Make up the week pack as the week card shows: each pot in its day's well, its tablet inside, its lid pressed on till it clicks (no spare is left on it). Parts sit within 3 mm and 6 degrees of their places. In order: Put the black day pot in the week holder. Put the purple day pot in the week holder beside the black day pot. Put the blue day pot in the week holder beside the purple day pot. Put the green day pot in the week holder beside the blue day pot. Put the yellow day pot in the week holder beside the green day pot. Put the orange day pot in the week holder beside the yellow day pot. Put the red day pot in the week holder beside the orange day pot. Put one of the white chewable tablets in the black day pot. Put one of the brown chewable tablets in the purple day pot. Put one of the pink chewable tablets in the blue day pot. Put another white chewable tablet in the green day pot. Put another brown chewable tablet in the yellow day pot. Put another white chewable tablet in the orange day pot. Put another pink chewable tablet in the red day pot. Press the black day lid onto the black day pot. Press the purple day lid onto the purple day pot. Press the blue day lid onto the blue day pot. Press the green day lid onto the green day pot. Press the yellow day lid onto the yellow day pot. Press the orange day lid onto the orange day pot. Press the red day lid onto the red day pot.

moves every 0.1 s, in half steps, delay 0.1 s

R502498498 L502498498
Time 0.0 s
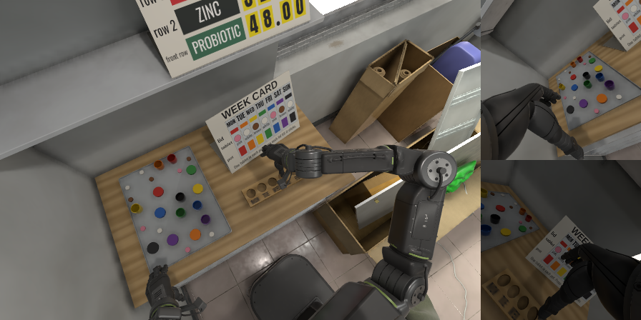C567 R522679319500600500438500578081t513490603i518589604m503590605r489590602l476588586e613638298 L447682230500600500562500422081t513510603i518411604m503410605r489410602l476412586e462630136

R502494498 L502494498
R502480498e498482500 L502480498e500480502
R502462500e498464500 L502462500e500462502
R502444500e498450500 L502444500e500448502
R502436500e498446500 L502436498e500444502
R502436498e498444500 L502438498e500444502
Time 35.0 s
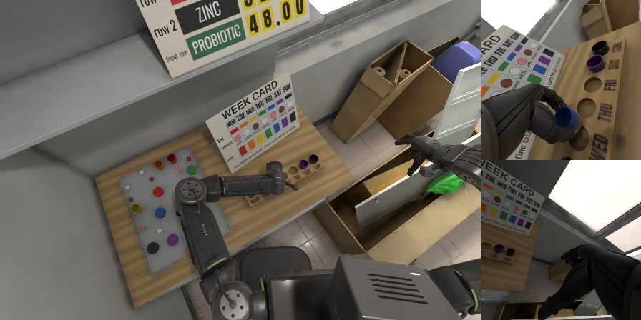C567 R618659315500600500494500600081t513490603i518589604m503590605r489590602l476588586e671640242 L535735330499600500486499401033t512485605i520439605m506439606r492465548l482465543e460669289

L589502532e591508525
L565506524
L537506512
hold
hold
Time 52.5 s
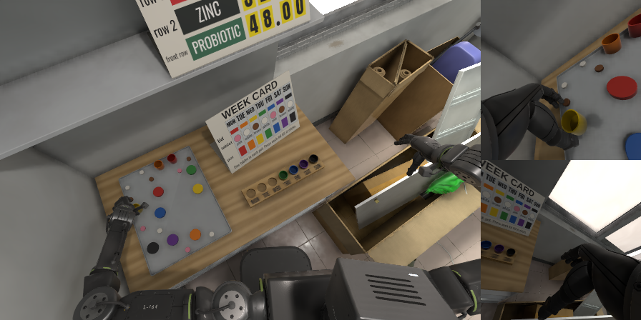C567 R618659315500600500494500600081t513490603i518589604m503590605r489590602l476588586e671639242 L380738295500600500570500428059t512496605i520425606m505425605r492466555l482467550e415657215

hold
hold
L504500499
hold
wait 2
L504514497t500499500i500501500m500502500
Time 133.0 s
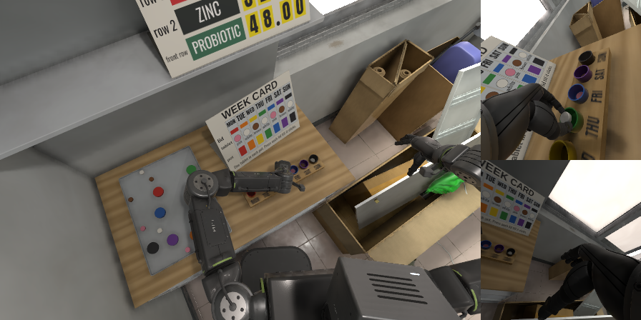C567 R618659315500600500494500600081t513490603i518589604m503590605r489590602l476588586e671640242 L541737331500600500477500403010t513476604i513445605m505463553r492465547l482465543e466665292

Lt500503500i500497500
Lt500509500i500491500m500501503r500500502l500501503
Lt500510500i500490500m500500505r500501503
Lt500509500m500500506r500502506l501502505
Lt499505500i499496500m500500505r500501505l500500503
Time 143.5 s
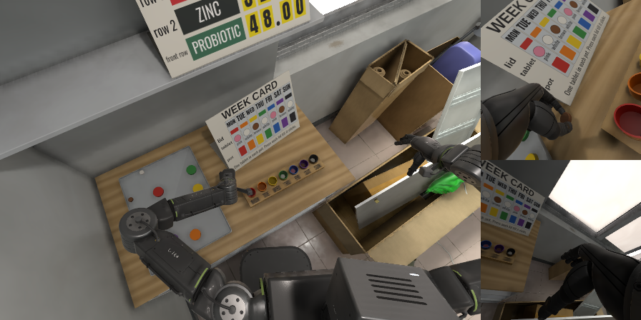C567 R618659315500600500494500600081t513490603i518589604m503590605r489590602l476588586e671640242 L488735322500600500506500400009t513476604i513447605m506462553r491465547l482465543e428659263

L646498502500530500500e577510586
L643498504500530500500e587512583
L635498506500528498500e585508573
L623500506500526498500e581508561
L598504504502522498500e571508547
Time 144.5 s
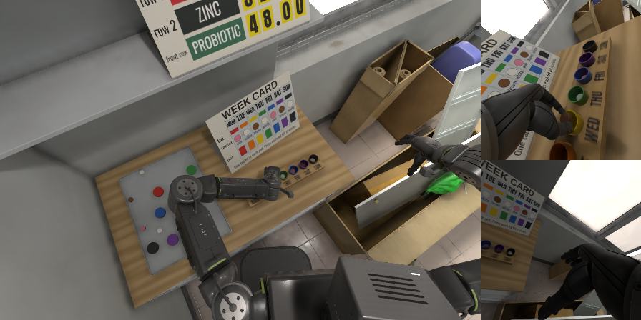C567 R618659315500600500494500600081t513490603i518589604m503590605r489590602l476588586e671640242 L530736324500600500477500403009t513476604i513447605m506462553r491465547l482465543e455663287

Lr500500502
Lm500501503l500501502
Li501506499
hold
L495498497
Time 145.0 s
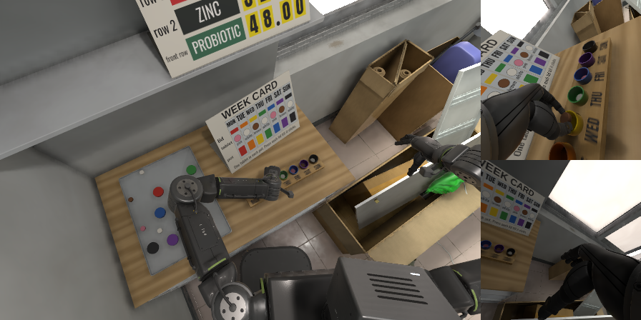C567 R618659315500600500494500600081t513490603i518589604m503590605r489590602l476588586e671640242 L530736324500600500477500403009t513476604i513446605m506463555r491465549l482466545e455663287

hold
hold
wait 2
L498502498t500498499i500503499
L498506498t500499500i500501500
Lt500501500i500499500
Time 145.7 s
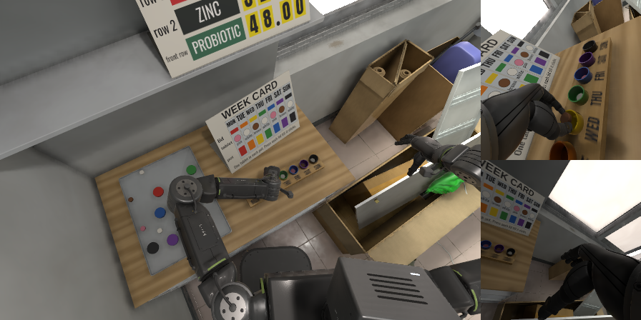C567 R618659315500600500494500600081t513490603i518589604m503590605r489590602l476588586e671640242 L529736324500600500477500403009t513477604i513447606m506463556r491465549l482466545e454663287

Lt500501500i500498500
L497500496t500502500i500497500
Lt500503500i500497500
Lt500508500i500491500m500500502r500500502l500500501
Lt500511500i500489500r500500503l501501503
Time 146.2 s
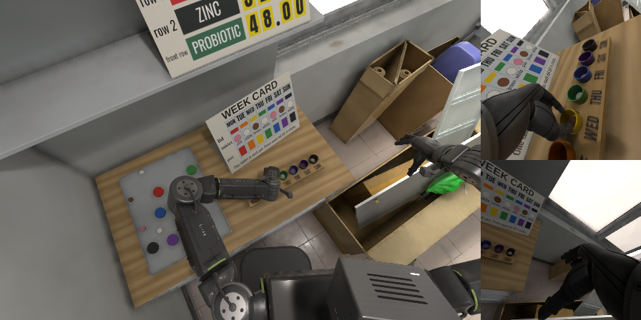C567 R618659315500600500494500600081t513490603i518589604m503590605r489590602l476588586e671640242 L529737324500600500477500403013t513479604i513443606m506463556r491465549l482466545e454663287

Lt500508500m500500505r500501505
Lr500502503l501501503
Lm499500504r500501503
hold
L489494494l500500501
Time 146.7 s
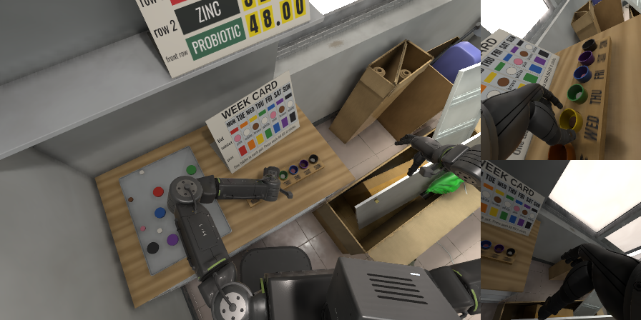C567 R618659315500600500494500600081t513490603i518589604m503590605r489590602l476588586e671640242 L529737324500600500477500403028t512489604i513433606m506463561r492466554l482467549e454663287

L471484487500496500500
L445480477500492500500
L421486465500486500500
L399492456500482500500e426490444
L386498450500480500500e415488429
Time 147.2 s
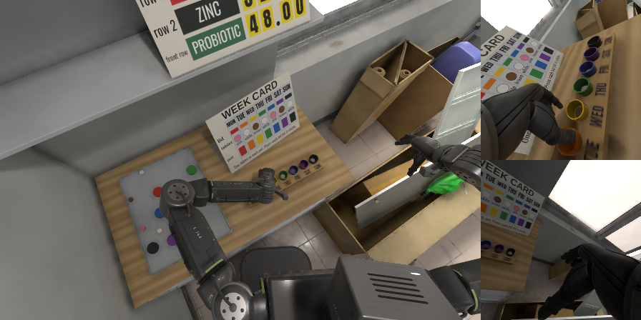C567 R618659315500600500494500600081t513490603i518589604m503590605r489590602l476588586e671640242 L522734321500600500481500402028t513489604i513432606m505463562r492466555l482468550e448662283

L377498446500480500500
L375500444498478500500
L373500442498478500500
L373500442498478502500
L373500442500478502500e432490374
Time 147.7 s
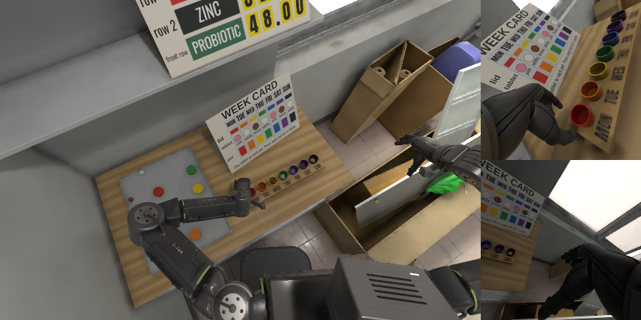C567 R618659315500600500494500600081t513490603i518589604m503590605r489590602l476588586e671640242 L497734311501600500495500400028t513489604i513432606m505463562r492466555l482468550e429661264

L373502444500478502500
L373500444500478500500
L375500444498478500500
L375500444498476500500
L375500444500476500500
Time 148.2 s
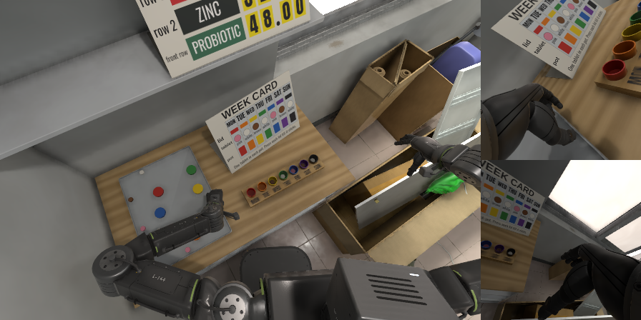C567 R618659315500600500494500600081t513490603i518589604m503590605r489590602l476588586e671640242 L470734299500600500511500401028t513489604i513432606m505463562r492466555l482468550e417659235

L373500444500478500500
L373500444500478502500
L373500444500478502500
L375498444500478502500
L375498444500478500500
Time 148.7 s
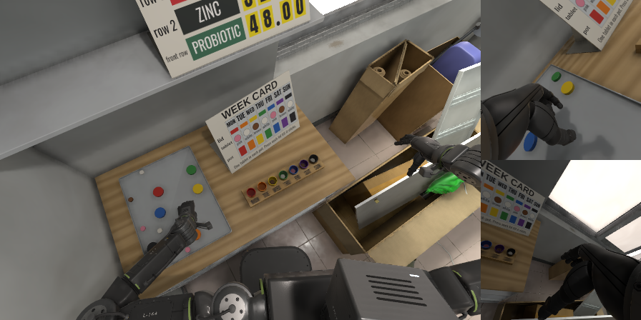C567 R618659315500600500494500600081t513490603i518589604m503590605r489590602l476588586e671640242 L444734288500600500527500404028t513489604i513432606m505463562r492466555l482468550e416657206

L375498444500478500500
L377508446500478500500
L386526448500480502500e512494465
L403544456500482502500e505506483
L425554466500486502500e498512498
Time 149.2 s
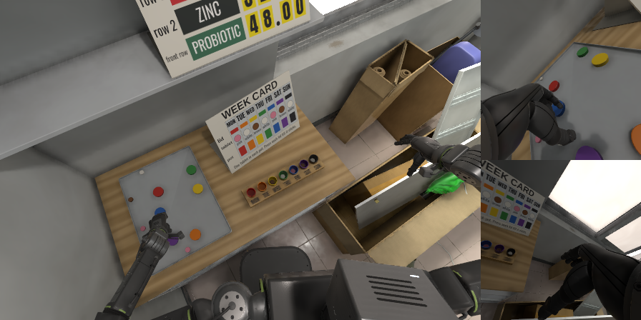C567 R618659315500600500494500600081t513490603i518589604m503590605r489590602l476588586e671639242 L418736277501600500541500409028t513489604i513432606m505463562r492466555l482468550e421653191

L451546476e497516507
L473528486
hold
hold
L502500498500498500500
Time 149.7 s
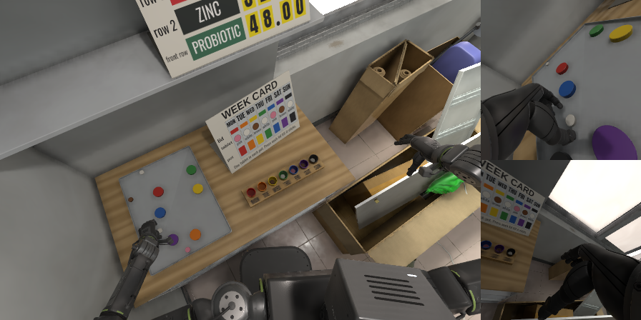C567 R618659315500600500494500600081t513490603i518589604m503590605r489590602l476588586e671640242 L408744272500600500547500412028t513489604i513432606m505463562r492466555l482468550e421655191

hold
hold
L502512500t500497500i500503500
L502524502t500491500i500509500
L502526502t500488500i500512500
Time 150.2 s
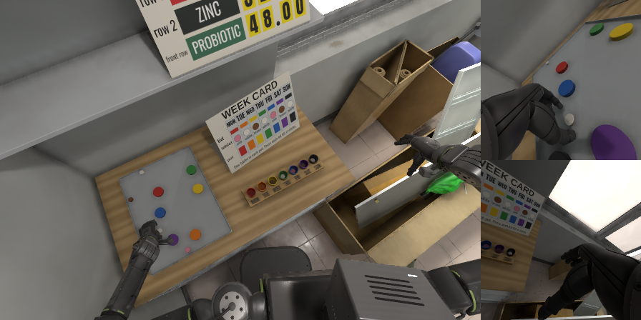C567 R618659315500600500494500600081t513490603i518589604m503590605r489590602l476588586e671640242 L408745272500600500548500412027t513488605i513434606m505463562r492466555l482468550e421656192

L500518500t500488500i500513500
Lt500494500i500507499
Lt500496500i500505499
Lt500500499i501506499
Lt500495498i501509498m500500499r500500499
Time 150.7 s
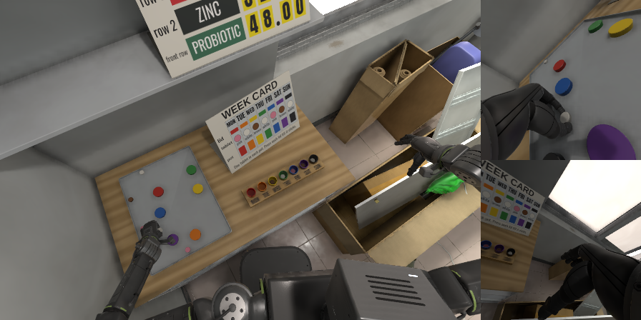C567 R618659315500600500494500600081t513490603i518589604m503590605r489590602l476588586e671640242 L408748273500600501548501412009t513476605i513445606m505463562r492466555l482468550e420657193

Lt501491497i502513496m500500497r500500497l500500498
Lt501489497i502514496l501500498
L500498498m500500497
L504488497m500500497r500500498l501499498
L519464505498504500500r500500498
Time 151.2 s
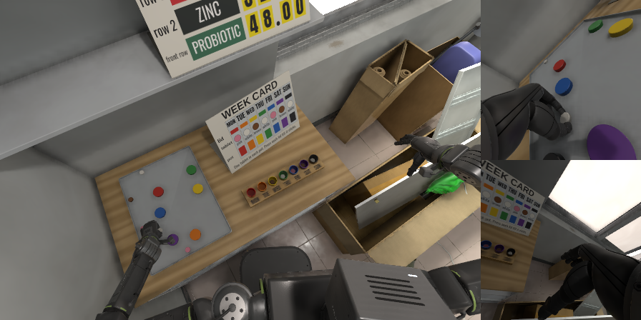C567 R618659315500600500494500600081t513490603i518589604m503590605r489590602l476588586e671640242 L408748273500600500548500412008t512476604i513448605m505463559r492466552l483467548e420657193

L539442514500508500500t502488497i502511496m500500497r500500498l500500498
L565432525500514500500
L589434534500518500500m500500498r500500498l500500498
L607454543500520500500m500500498
L618476547500522500500
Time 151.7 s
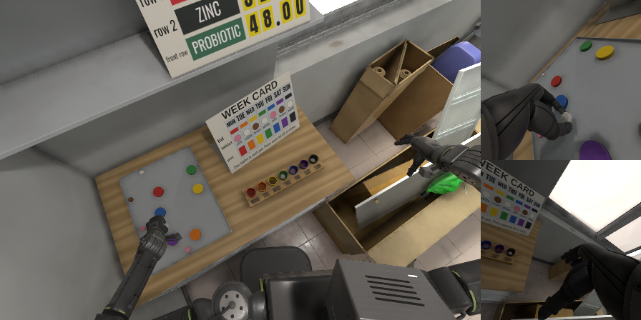C567 R618659315500600500494500600081t513490603i518589604m503590605r489590602l476588586e671640242 L419737277500600500541500409008t513476604i513448605m505463555r492466550l482467545e421654192

L622492548500524500500m500499498r500499498l500499499
L624498550500524500500
L626498550500524498500
L626498550500524498500
L626498548500526498500
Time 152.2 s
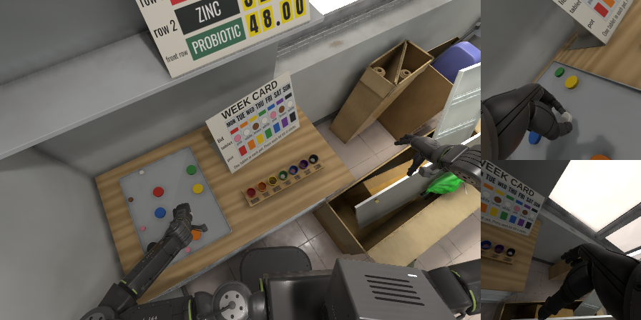C567 R618659315500600500494500600081t513490603i518589604m503590605r489590602l476588586e671640242 L445735288500600500525500403009t513476604i513448605m505462553r492465548l482466544e417656205

L626498548502524500500e493514627
L624498548502524500500e505510637
L624498550502524500500
L624498550500524500500
L624498550500524500500
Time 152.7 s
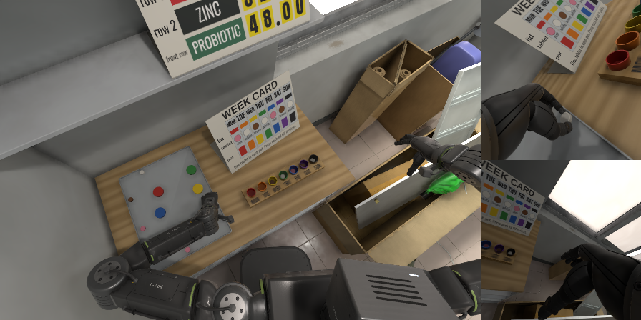C567 R618659315500600500494500600081t513490603i518589604m503590605r489590602l476588586e671640242 L471735299500600500508500400009t513476604i513448605m505462553r492465548l482466543e416659232

L626498548500524498500e552508639
L626498548500526498500
L626498548502526500500
L624498548502524500500
L617498545502522500500e580508602
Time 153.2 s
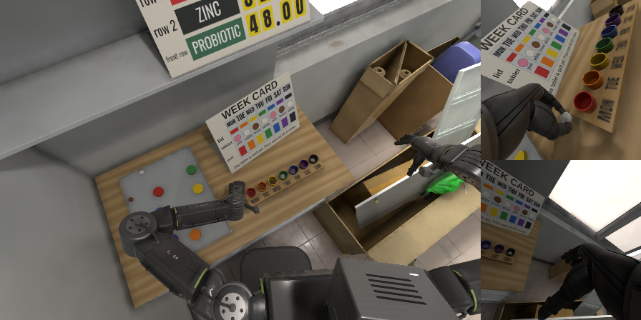C567 R618659315500600500494500600081t513490603i518589604m503590605r489590602l476588586e671640242 L497735310499600500490500401009t513476604i513448605m505462553r492465548l482466543e427661260

L606500541500520498500e575506585
L585502532500516498500e564504564
L561506522500512498500e550508544
L535506512502508500500
hold
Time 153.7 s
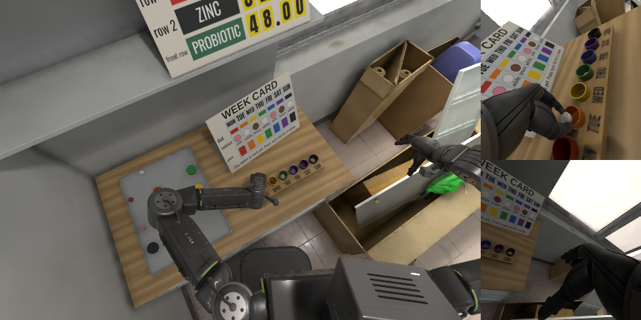C567 R618659315500600500494500600081t513490603i518589604m503590605r489590602l476588586e671640242 L516736317500600499478499403009t513476604i513448605m505462553r492465548l482466543e441663278

hold
hold
hold
L498502498t501494499i501506499
L498504500t500499500i500501500
Lt500501500i500499500
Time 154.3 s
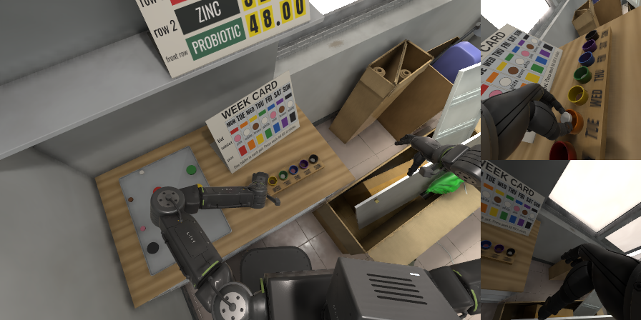C567 R618659315500600500494500600081t513490603i518589604m503590605r489590602l476588586e671640242 L517736318500600500476500403009t513476604i514447606m505462553r492465548l482466543e443664279

L498502498t500502500i500499500
Lt500502500i500498500
Lt500503500i500497500
Lt500508500i500491500m500501503r500501502l500501502
Lt500510500i500488500m500500505r500501505l500501504
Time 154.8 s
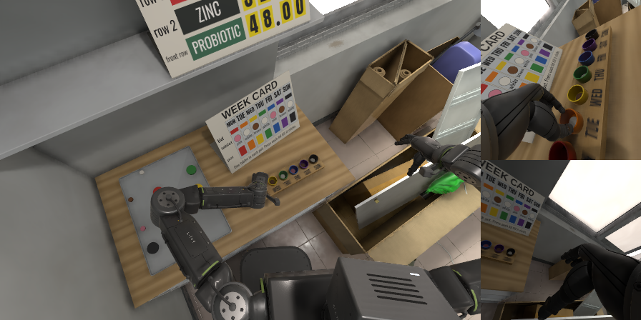C567 R618659315500600500494500600081t513490603i518589604m503590605r489590602l476588586e671640242 L517737318500600500476500403014t513480604i513444606m505462553r492465548l482466544e443664279

Lm500500505
Lm500500505
Li499498500m500501504r500500502l500500501
Lm500501504r500500502l500500501
L489494496500498500500
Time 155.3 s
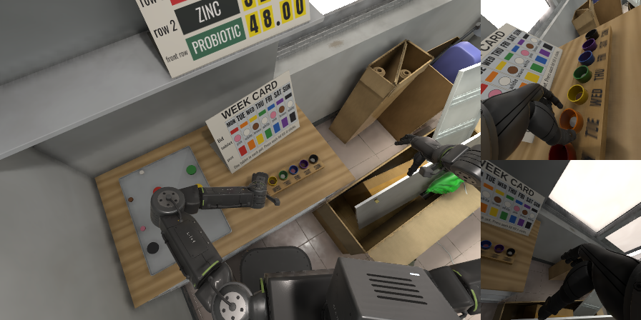C567 R618659315500600500494500600081t513490603i518589604m503590605r489590602l476588586e671640242 L517737318500600500476500403028t513489604i513433606m505463560r492466553l482467548e443664279

L472484489500494500500r500500502l501500501
L444480479500488500500l501500501
L416486470500480498500l500500501
L394494463500476500500l500500501e430488425
L379498458500472500500l500500501e425488407
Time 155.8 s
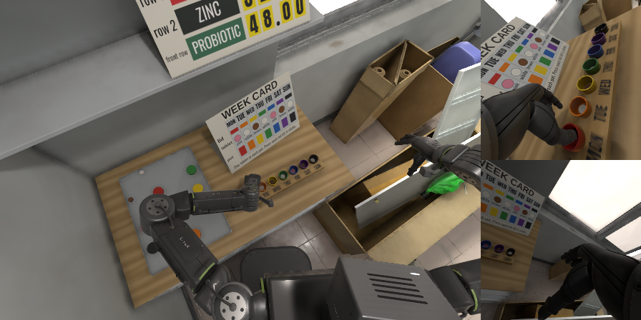C567 R618659315500600500494500600081t513490603i518589604m503590605r489590602l476588586e671640242 L507734315500600500484500401029t513489604i512432606m505464562r492466555l482467549e437663273

L373498455500470500500e427488395
L368500453500470500500e432488384
L368500451498470500500
L366500452500470500500
L366500452500470500500
